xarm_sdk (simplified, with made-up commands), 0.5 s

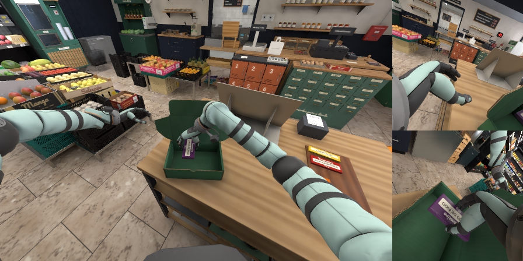R 497 2 981, -1 -1 -100, 13 99 -1, 44, tips 12 11 105, 17 68 105, 4 68 105. L 649 205 1034, -9 -90 -42, -99 10 0, 48, tips 13 -9 105, 18 -70 105, 4 -69 105. Base. Camera 126 -3 1417, 74 -5 -67, -6 -100 1
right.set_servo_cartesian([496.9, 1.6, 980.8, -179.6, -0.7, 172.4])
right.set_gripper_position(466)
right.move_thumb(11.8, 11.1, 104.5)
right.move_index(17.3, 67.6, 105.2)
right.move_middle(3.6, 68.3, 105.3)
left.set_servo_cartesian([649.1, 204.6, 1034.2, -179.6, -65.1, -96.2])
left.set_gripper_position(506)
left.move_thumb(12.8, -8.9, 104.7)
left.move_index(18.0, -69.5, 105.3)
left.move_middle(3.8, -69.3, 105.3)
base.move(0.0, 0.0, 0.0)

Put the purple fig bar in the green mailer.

right.set_servo_cartesian([499.3, 22.6, 955.2, -179.8, -0.2, 173.8])
right.set_gripper_position(311)
right.move_thumb(13.0, 37.1, 98.6)
right.move_index(16.9, 51.4, 102.4)
right.move_middle(3.8, 57.8, 103.2)
left.set_servo_cartesian([648.7, 204.1, 1034.3, -179.7, -64.9, -96.2])
left.set_gripper_position(508)
left.move_thumb(12.9, -9.3, 104.7)
left.move_index(18.0, -69.7, 105.3)
left.move_middle(3.8, -69.4, 105.4)
base.move(0.0, -0.1, 0.0)
